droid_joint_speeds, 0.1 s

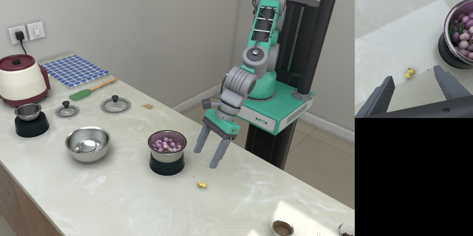R joints -26 -7 49 79 19 40 24, 573 146 966, 38 -9 -92, -23 -97 0, 73. Torso joints 525. Camera 1229 637 1655, -60 -57 -56, -70 71 3

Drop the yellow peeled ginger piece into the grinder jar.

[-0.04, 0.18, 0.07, -0.08, -0.05, -0.18, 0.08, 0.34, 0.000]
